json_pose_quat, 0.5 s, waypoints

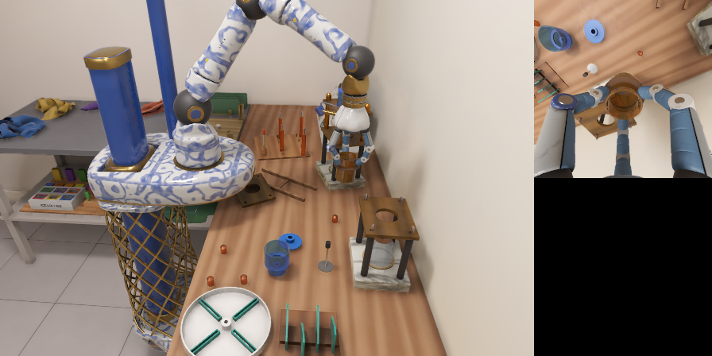R 503 -114 282, 0 -1 -100, 85 53 0, 48, tips 0 -31 147, 28 17 146, -28 16 146. Base. Camera 368 -997 762, -8 84 -53, 100 9 -1
{"arm": {"position": [0.503, -0.114, 0.282], "rotation": [0.003, 0.487, 0.873, -0.004], "gripper": 0.048, "thumb": [0.000, -0.031, 0.147], "index": [0.028, 0.017, 0.146], "middle": [-0.028, 0.016, 0.146]}, "base": [0.000, 0.000, 0.000]}

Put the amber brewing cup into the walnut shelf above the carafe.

{"arm": {"position": [0.578, -0.201, 0.300], "rotation": [0.003, 0.429, 0.903, -0.006], "gripper": 0.033, "thumb": [0.000, -0.020, 0.143], "index": [0.015, 0.009, 0.142], "middle": [-0.015, 0.008, 0.141]}}
